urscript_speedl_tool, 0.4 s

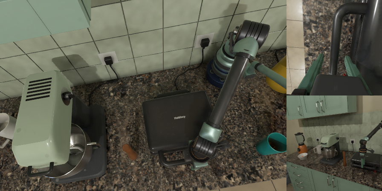R 111 712 99, 0 100 -1, -14 1 99, 48. Camera 818, -9 88 47, 99 10 0

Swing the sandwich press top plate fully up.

speedl(in_tool([-0.001, 0.000, 0.069, 0.00, 0.00, 0.00]), a=5)
rq_move(102)
